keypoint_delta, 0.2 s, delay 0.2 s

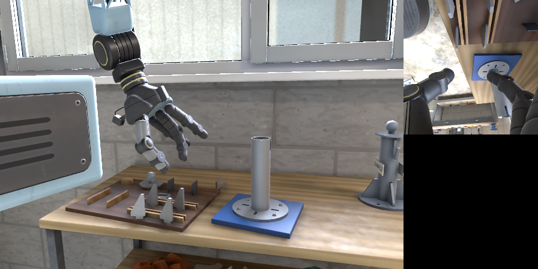R -73 181 709, 43 89 -14, 45 -8 89, 58, tips 0 -42 176, 30 125 157, 0 40 178, -30 124 157. Camera 340, 0 18 98, 100 2 0

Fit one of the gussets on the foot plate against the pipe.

R456562485513495497512493497t500500500i500500501m500501500r500500500
